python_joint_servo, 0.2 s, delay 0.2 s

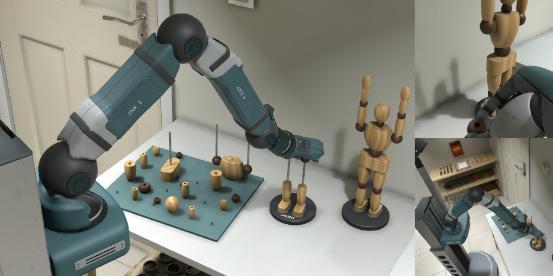R joints 5 44 106 -22 54, 711 -21 187, 45 45 -78, 71 -71 0, 10, tips 15 28 125, 15 62 125, 7 45 63. Torso joints 626. Camera -395 -1052 1194, 51 67 -54, 80 -60 0
arm.servo_j([0.088, 0.767, 1.852, -0.379, 0.934])
arm.gripper.move(0.010)
arm.move_thumb(0.015, 0.028, 0.125)
arm.move_index(0.015, 0.062, 0.125)
arm.move_middle(0.007, 0.045, 0.063)
torso.move(0.626)

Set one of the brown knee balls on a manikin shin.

arm.servo_j([0.088, 0.808, 1.840, -0.407, 0.934])
arm.gripper.move(0.000)
arm.move_thumb(0.015, 0.037, 0.123)
arm.move_index(0.016, 0.054, 0.123)
arm.move_middle(0.007, 0.044, 0.063)
